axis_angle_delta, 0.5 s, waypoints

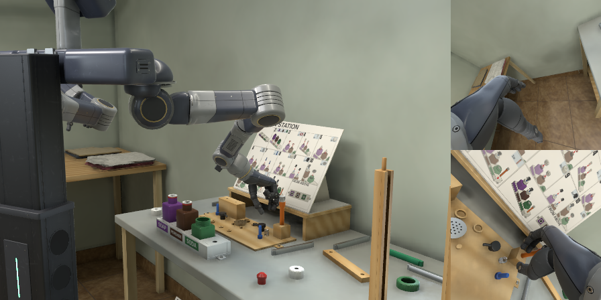R 527 -345 101, -4 -28 -96, 87 -48 10, 27, tips 15 26 125, 24 68 125, 6 68 125, -10 40 67, -21 39 60. L 543 457 329, 0 0 -100, -100 0 0, 96, tips 15 12 123, 21 -106 124, 4 -106 125, -13 -107 122, -28 -104 102. Base. Camera -936 -930 564, 88 44 -17, 45 -89 0

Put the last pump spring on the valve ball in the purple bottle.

right position: 0.0 0.1 -7.1; rotation: 0.02 0.98 -0.20 0.2; gripper: 2.7; thumb: 0.0 0.0 0.0; index: 0.0 0.0 0.0; middle: 0.1 0.0 0.0; ring: 0.0 0.0 0.0; little: 0.0 0.0 0.0
left position: 0.0 0.0 0.0
base: 0.0 0.0 0.0
